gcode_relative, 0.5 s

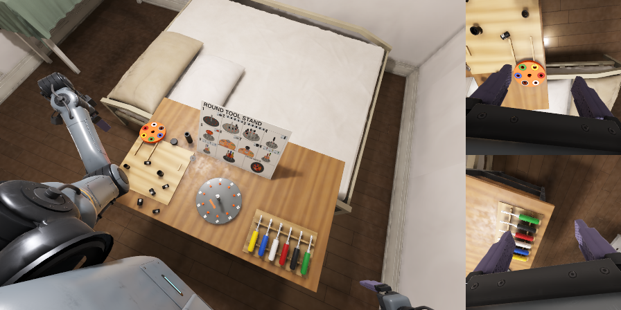R 300 -399 318, 0 0 -100, -71 -71 0, 94. L 203 737 289, 0 0 -100, 0 100 0, 94. Base. Camera 204 35 1009, 29 22 -93, 61 -79 0

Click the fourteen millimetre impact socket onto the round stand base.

M100 (base) 47.7 83.6 -4.5
